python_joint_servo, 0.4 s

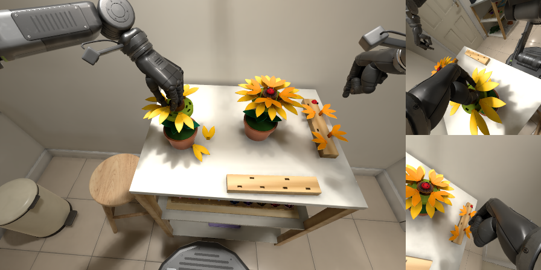R joints 134 66 -123 113 78 -64 53, 490 -320 1048, 0 0 -100, 100 -7 0, 0, tips 21 44 80, 17 48 125, 6 43 74, -10 40 66, -22 39 60. L joints 109 40 -108 86 140 -71 -77, 461 129 1002, 0 -3 -100, 37 93 -2, 2, tips 15 -34 124, 16 -58 125, 6 -44 72, -10 -40 64, -21 -39 58. Torso joints 276. Base. Head 5 49. Camera 96 5 1358, 61 5 -79, 8 -100 -1
right.servo_j([2.342, 1.150, -2.148, 1.970, 1.353, -1.121, 0.926])
right.gripper.move(0.000)
right.move_thumb(0.021, 0.044, 0.080)
right.move_index(0.017, 0.048, 0.125)
right.move_middle(0.006, 0.043, 0.074)
right.move_ring(-0.010, 0.040, 0.066)
right.move_little(-0.022, 0.039, 0.060)
left.servo_j([1.910, 0.699, -1.882, 1.504, 2.448, -1.243, -1.338])
left.gripper.move(0.002)
left.move_thumb(0.015, -0.034, 0.124)
left.move_index(0.016, -0.058, 0.125)
left.move_middle(0.006, -0.044, 0.072)
left.move_ring(-0.010, -0.040, 0.064)
left.move_little(-0.021, -0.039, 0.058)
torso.move(0.276)
base.move(0.000, 0.000, 0.000)
head.move(0.082, 0.861)

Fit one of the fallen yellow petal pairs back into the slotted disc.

right.servo_j([2.342, 1.150, -2.148, 1.969, 1.353, -1.121, 0.925])
right.move_index(0.017, 0.048, 0.124)
right.move_middle(0.006, 0.043, 0.075)
left.servo_j([1.905, 0.702, -1.882, 1.508, 2.442, -1.236, -1.339])
left.gripper.move(0.000)
left.move_thumb(0.015, -0.035, 0.124)
left.move_index(0.016, -0.056, 0.125)
left.move_middle(0.006, -0.044, 0.073)
left.move_little(-0.021, -0.039, 0.059)
